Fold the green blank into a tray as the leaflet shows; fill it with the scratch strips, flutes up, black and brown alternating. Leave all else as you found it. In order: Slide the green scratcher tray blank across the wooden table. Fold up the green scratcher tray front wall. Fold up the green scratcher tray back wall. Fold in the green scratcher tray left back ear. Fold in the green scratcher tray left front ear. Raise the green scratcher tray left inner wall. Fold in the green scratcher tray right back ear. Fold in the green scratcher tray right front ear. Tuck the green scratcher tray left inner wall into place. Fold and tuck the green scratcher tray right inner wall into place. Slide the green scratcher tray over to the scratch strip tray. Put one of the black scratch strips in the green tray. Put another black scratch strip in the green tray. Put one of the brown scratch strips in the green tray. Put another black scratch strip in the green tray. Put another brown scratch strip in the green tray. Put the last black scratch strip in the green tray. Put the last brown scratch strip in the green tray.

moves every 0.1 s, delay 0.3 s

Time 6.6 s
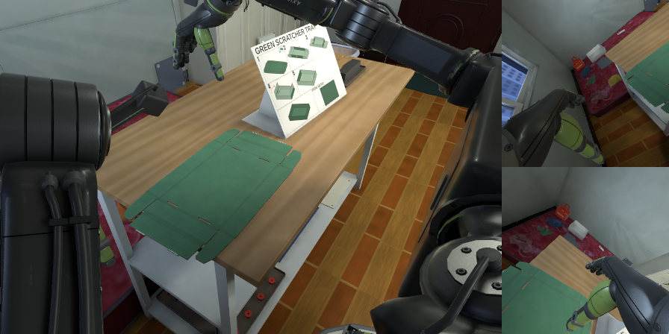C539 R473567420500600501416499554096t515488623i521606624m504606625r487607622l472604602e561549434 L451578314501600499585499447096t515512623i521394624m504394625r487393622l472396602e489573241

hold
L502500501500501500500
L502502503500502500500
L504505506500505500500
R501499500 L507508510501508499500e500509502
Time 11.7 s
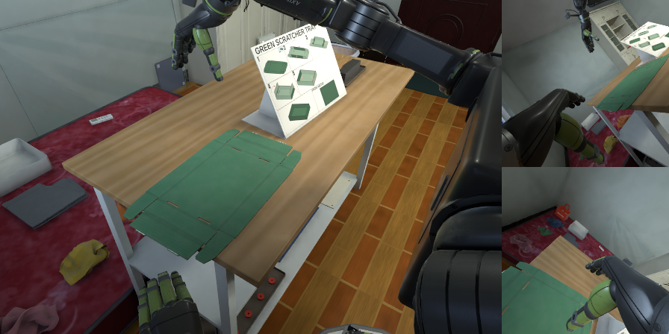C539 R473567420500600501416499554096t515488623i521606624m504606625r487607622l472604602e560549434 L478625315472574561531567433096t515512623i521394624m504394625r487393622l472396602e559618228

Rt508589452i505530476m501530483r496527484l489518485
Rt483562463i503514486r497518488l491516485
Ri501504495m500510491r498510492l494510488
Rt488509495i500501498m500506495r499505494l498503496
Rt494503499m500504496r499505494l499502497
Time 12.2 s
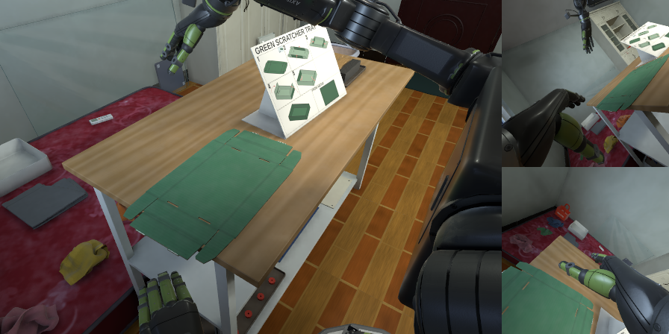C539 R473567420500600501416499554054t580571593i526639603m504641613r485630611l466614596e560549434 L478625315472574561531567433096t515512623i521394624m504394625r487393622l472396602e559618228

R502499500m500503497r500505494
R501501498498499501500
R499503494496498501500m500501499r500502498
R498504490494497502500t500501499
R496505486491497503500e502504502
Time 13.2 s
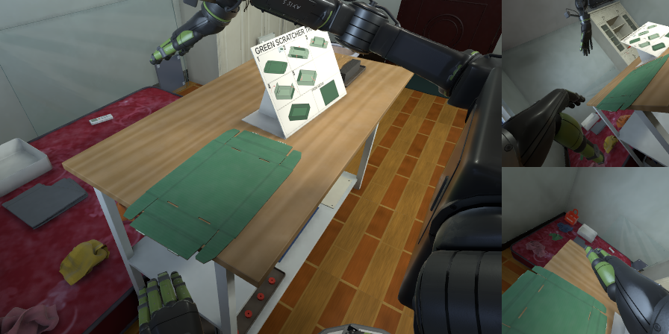C539 R471570413496599487413503548030t556604574i527644596m504653602r482645597l461621588e561551435 L478625315472574561531567433096t515512623i521394624m504394625r487393622l472396602e559618228

R498498465473495506500e504514505
R500495464470496506500e505518505
R501489465467498506500e506518507
R502482467464499506500e507517506
R503475471461500505500e507519505
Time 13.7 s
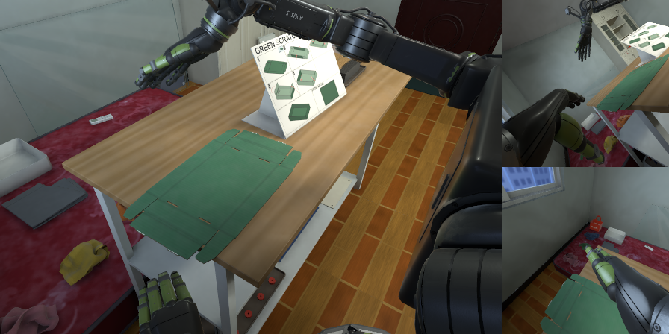C539 R468572394491585448407512536029t555604574i527644596m504653602r482645597l461621588e562558437 L478625315472574561531567433096t515512623i521394624m504394625r487393622l472396602e559618228

R504471479458502503500e508521505
R504467488456504501500e510522505
R503465499454506500500e511522505
R501464511452507498500e512523504
R497467520451509497500e509524501
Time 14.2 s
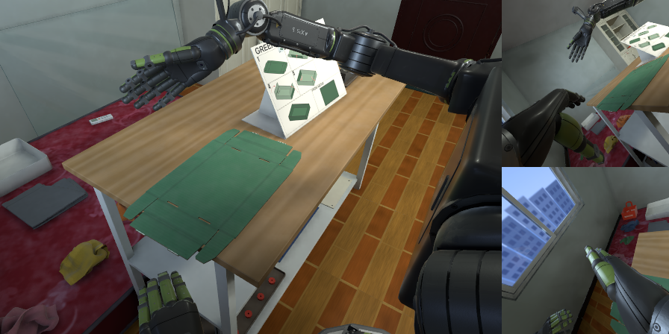C539 R469560375487531406405525522029t555604574i527644596m504653602r482645597l461621588e566568440 L478624315472574561531567433096t515512623i521394624m504394625r487393622l472396602e559618228

R491469525452510497500e503522497
R486473526454511497500e495522491
R483479527456511497500e490523486
R482488531456512496500e489522484
R482502536456513493500
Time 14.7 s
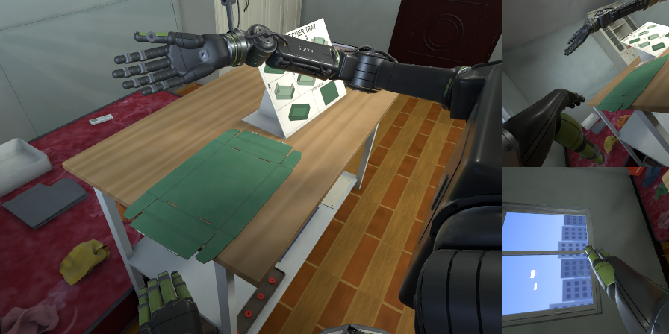C539 R467538382473448419409542504029t555604574i527644596m504653602r482645597l461621588e571579441 L478625315472574561531567433096t515512623i521394624m504394625r487393622l472396602e559618228

R483516539455514490500
R485530539455515488500e490523480
R488543536456515485500e491524478
R492556529457514483500
R498565521458514481500
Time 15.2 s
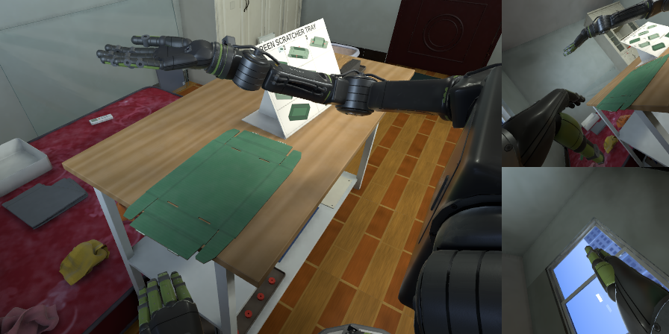C539 R455534403452413491414549486029t555604574i527644596m504653602r482645597l461621588e566591433 L478625315472574561531567433096t515512623i521394624m504394625r487393622l472396602e559618228

R504573512459513478500
R510578501461513476500
R517578491464512475500
R524577481466511473500
R531574476466510471500
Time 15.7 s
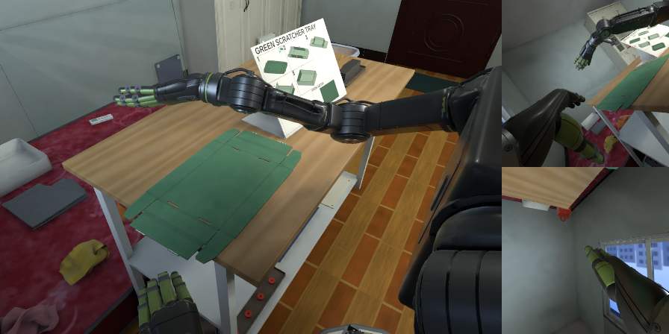C539 R450568420435458563427558463029t555604574i527644596m504653602r482645597l461621588e562603421 L478625315472574561531567433096t515512623i521394624m504394625r487393622l472396602e559618228

R533567483467508471500
R529553501470506476500e504504501
R522536516473505483500e507497514
R518525521474505488500e508494519
R516517519475505491500e508493518
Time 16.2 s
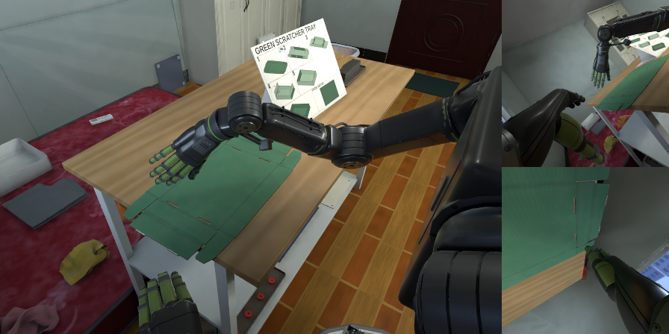C539 R464613412448539576450558436029t555604574i527644596m504653602r482645597l461621588e562612410 L478625314472574561531567433096t515512623i521394624m504394625r487393622l472396602e559618228

R516511516476505492500e508493516
R516505513478504494500e508494515
R515502512479504495500e508494514
R514498511479504496500e508494513
R513494510480504497500e508495512
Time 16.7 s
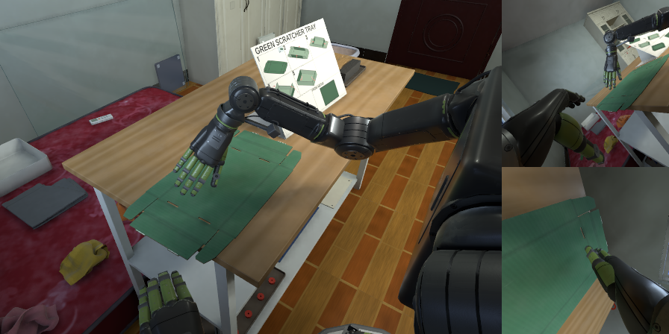C539 R474629419467581550456533417029t555604574i527644596m504653602r482645597l461621588e566610419 L478624315472574561531567432096t515512623i521394624m504394625r487393622l472396602e559618228

R512493508482504498500e507496511
R511491508484503499500e507495510
R509489508485503500500e506495509
R508489507487503500500e505496508
R507490506489502500500e504497506
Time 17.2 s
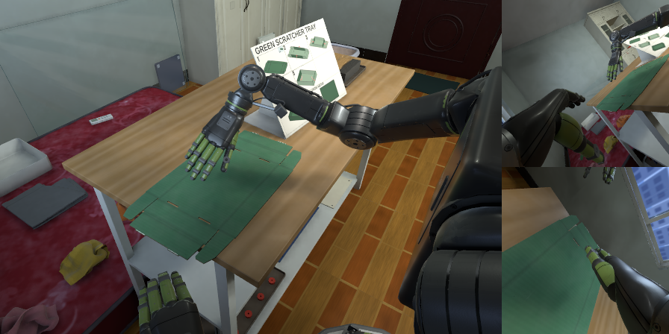C539 R482629423476596517451504413029t555604574i527644596m504653602r482645597l461621588e570607426 L478625315472574561531567433096t515512623i521394624m504394625r487393622l472396602e559618228

R506490506491501501500e504497505
R505492505492501501500e504497504
R504494503494501500500e503498503
R503495503496501500500
R502497502498501500500
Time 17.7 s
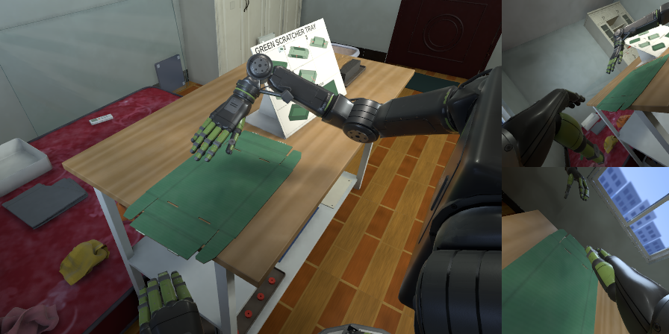C539 R485624426476597495448483416029t555604574i527644596m504653602r482645597l461621588e573605430 L478624315472574561531567433096t515512623i521394624m504394625r487393622l472396602e559618228

hold
hold
hold
hold
R502499499
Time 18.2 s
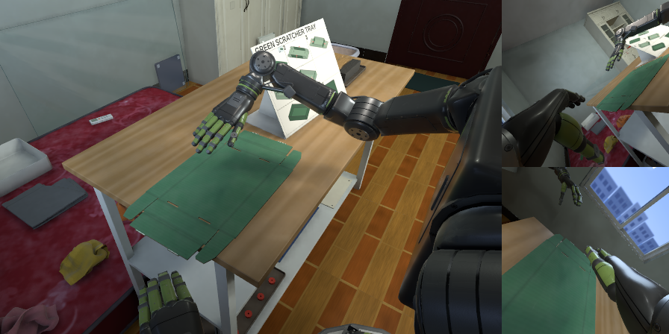C539 R486622427476597489447478418029t555604574i527644596m504653602r482645597l461621588e574604431 L478625315472574561531567433096t515512623i521394624m504394625r487393622l472396602e559618228

R502498499
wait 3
R501508500 Lt500489501i500511501m500512500r500512500l500509504
R501519501
R501531501 Lt500487501i500513501m500512500r500512500l500507504
R500538500 Lt500488500i500511500m500512500r500512500l501506503
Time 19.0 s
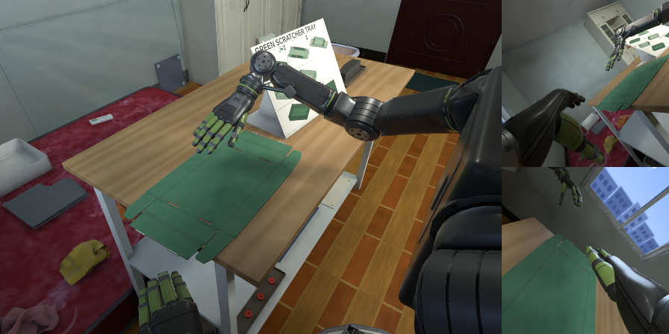C539 R487622427476597489447478418029t555604574i527644596m504653602r482645597l461621588e574604431 L478625315472574561531567433096t515512623i521394624m504394625r487393622l472396602e559618228

R500542500 Lt500495500i500502500m500502500r500506500l501505503
R501542501499500501500 Lt500482500i500509500m500505500r500506500l501507502
R501542501 Lt500498500i500499500m500501500r500503500l500504501
R500539501 Lt501484499i500509500m500506500l500504501
R500528501 Lt500504500i500501500m500504500r500502500
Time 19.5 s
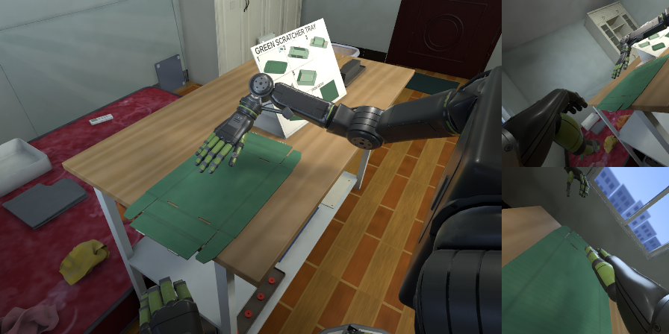C539 R486639427477597489447478418029t555604574i527644596m504653602r482645597l461621588e576610428 L478625315472574561531567433068t515495624i521412626m504411625r488412622l473407608e559618228

R501515500 Lt500492499i500505500
R501509500 Lt499507500i500499500
R501508499
R502507491501501499500i500499502
R503505481i501498503m500497503
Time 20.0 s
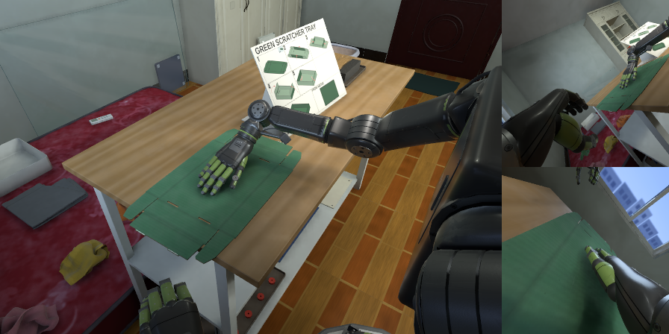C539 R486657427476596488447477418030t555604574i527644596m504654601r482645597l461621588e575613424 L478625315472574561531567433054t515486625i521417626m504415625r488415622l473413610e559618228

R505504469i501497504m501497504
R506504460i502496505
R507504456502500498500i502495505m503497504
R507504455i503495506m503495506
R507504456502500498500i503495506
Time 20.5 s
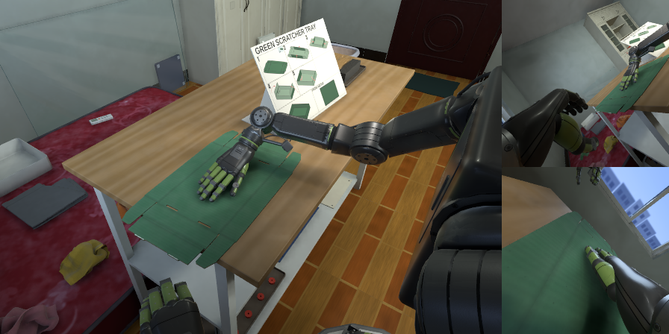C539 R487658420475596487446475419032t555604574i525646594m502656599r482645597l461621588e578617421 L478624315472574561531567432059t515490624i521416626m504416625r488415622l473413610e559618228

R507505457502500498500i503495506m503494507
R506505465502500498500m503494507
R505505474i503495506m503494507
R504508486i503494506m503494507
R503511494i503494506
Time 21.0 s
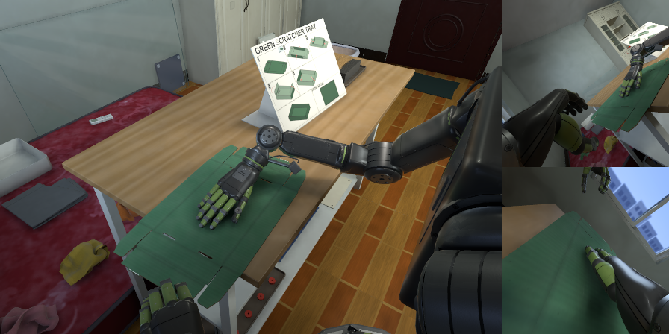C539 R490658398474596488445475421031t555604574i526645595m503655600r482645597l461621588e586627414 L479624315472574561531567433059t515490624i521416626m504416625r488415622l473413610e559618228

R502513498i503494506
R502515498i503493507m503494507
Ri503493508
Ri503493508
Ri503491510m504492508r500499501
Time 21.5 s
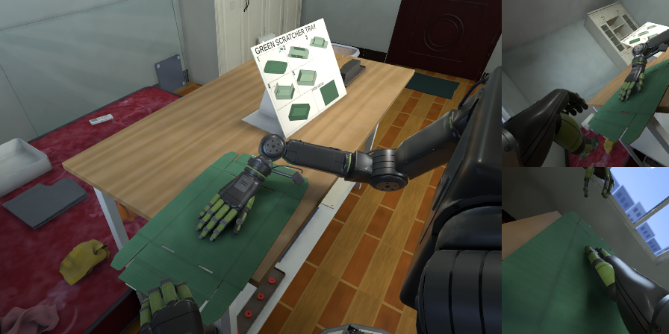C539 R490659391473595486445472421032t555604574i526645594m504656600r482645597l461621588e588629411 L479624315472574561531567433059t515490624i521416626m504416625r488415622l473413610e559618228

Rt500499501i504492509m504492509
Rm504491510
Ri504491510m503489511r500499501
Rm503489512 L499500500
Rt501499501i504491511m503488512r500499501 L498500500
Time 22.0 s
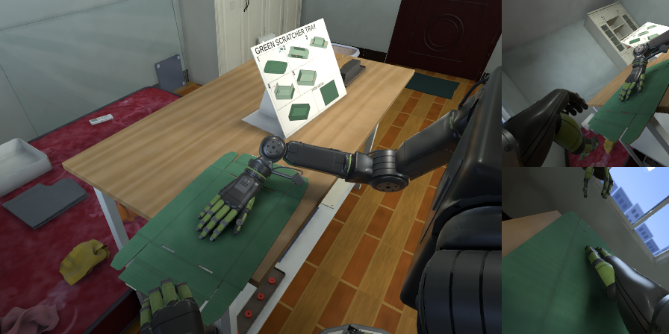C539 R490659391472595485445471422032t555604574i526646593m504656599r482645597l461621588e588629411 L479624315472574561531567433059t515490624i521416626m504416625r488415622l473413610e559618228

R503512499i504490511 L498500501
Rt502499501i503489511m503488512
Ri504491510 L499500501
Rt499501500i504490510m503488512r500501500
R502510500506497495500i503489511
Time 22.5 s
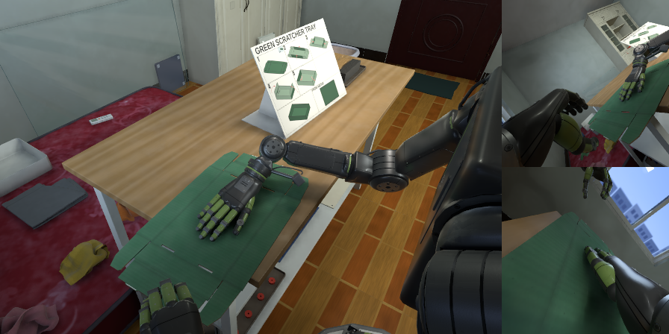C539 R490659391471595484445470422032t556603575i527645595m504655600r482644598l461621588e588629411 L478624315472574561531567433059t515490624i521416626m504416625r488415622l473413610e558618228

R500504502506494495500i503491510
R499502502507493495500t501500499i503489510r500500499
R502503499506497496500i503490509r500501498
R505506496505502496500t501500500i503489509
R507508494504504496500t499500500i503493507r500501498
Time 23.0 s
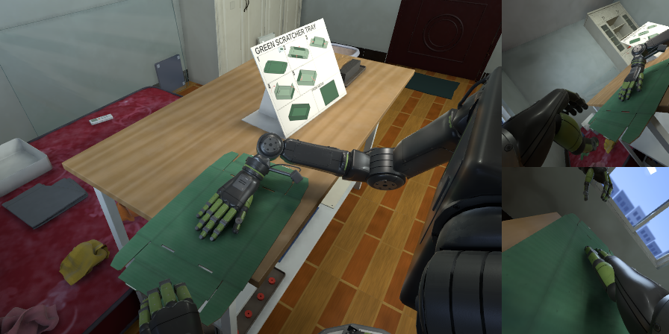C539 R489658391473595484448472419029t556604575i527643598m504652603r482645597l461621588e586628411 L478625314472574561531567433059t515490624i521416626m504416625r488415622l473413610e558618228

R506510494i502492507r500502497
R504513496504500496500i503493506
R503515498505499496500t500501500i503495505m504494506r500503497
R503517499i503494505
R503518498t499500500i503494506m504494506
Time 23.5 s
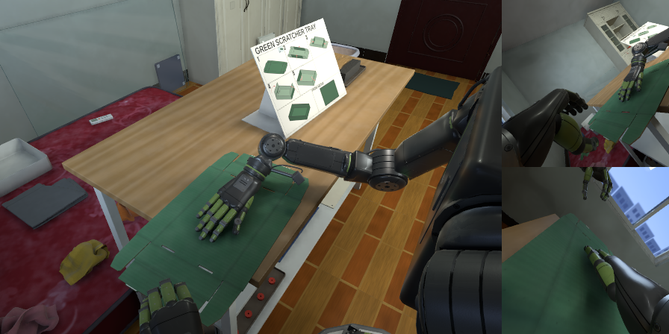C539 R490657389472595485445472422027t557603574i527640600m504650605r483643601l461621587e587629411 L478624315472574561531567433059t515490624i521416626m504416625r488415622l473413610e558618228

Rt500500501i503494506m504494506r499502497
Ri503493508r500501499
hold
Ri503492509m503492509r500499501
Rr500500499 L499500500
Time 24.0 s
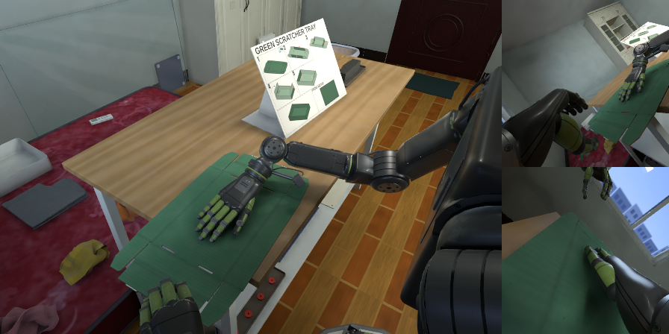C539 R490659390471594485445470422030t556604574i527644596m504654601r482646597l461622587e588629410 L479624315472574561531567432059t515490624i521416626m504416625r488415622l473413610e558618228

R502510498506497495500r500500499l500500499
R499504501506493495500r500499500l499501498
R498501501506493495500m503491509r500499501
R501503498506497495500
R504505495505501496500i502493507
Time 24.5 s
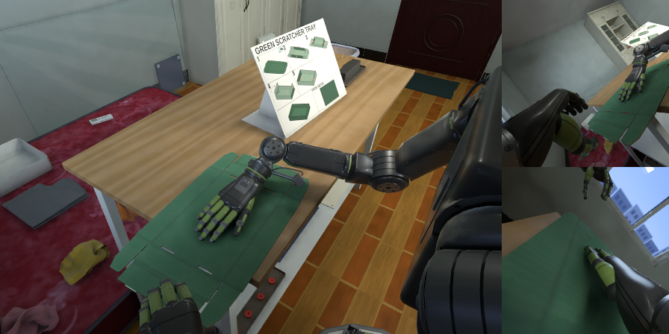C539 R490659390471594484446470421031t556604575i527645596m504654601r482646596l461621588e588629410 L478624315472574561531567433059t515490624i521416626m504416625r488415622l473413610e558618228

R505507494505503496500
R505509495504503496500m503495505
R504512497i501494505
R503514498m503496504
R502516498i502494505
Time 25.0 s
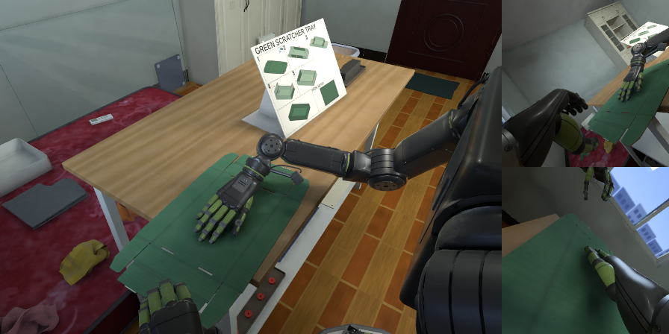C539 R490657389473595486445473421028t556604575i527642599m505651604r483645597l460620588e586628411 L478625315472574561531567433059t515490624i521416626m504416625r488415622l473413610e558618228

R502516498
Ri502492508
R502513498i502492508
Ri502492508
Rm503492508
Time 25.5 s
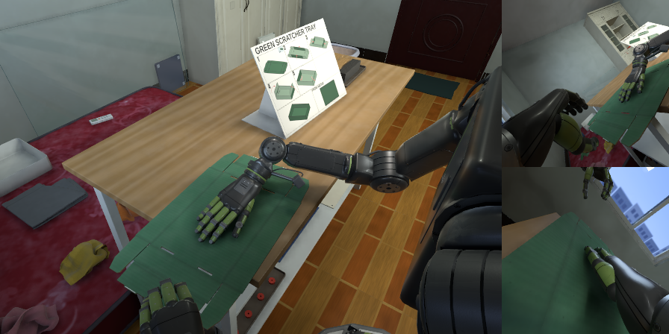C539 R490659389472595484444471422031t556604575i527645595m505655600r483645597l460620588e588629410 L478624315472574561531567432059t515490624i521416626m504416625r488415622l473413610e558618228

R501509499507497495500i501490511m503492509
R499504501507493495500t499501499i501489512
R498501502506493495500m503492509
R501504500505498495500i502492509
R504506499505502496500l500502497
R506507499505503497500i501494506
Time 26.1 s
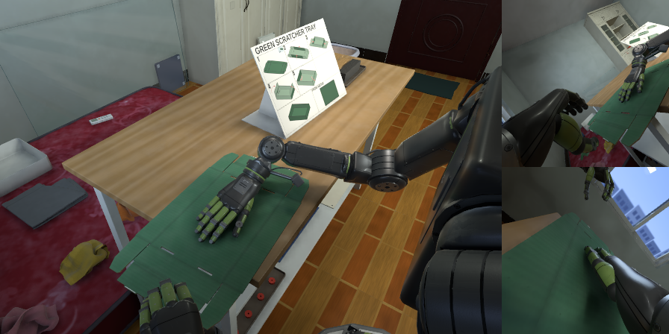C539 R490658389472595484448471420030t556604575i526643596m504653602r483645597l460621588e586628411 L478624315472574561531567433059t515490624i521416626m504416625r488415622l473413610e558618228

R505509499504503496500t500500501i501494506m502495505
R504512500m502496504
R503514500i501495506
R502516500t499500500i501494506
R502515500t501500500i501494506
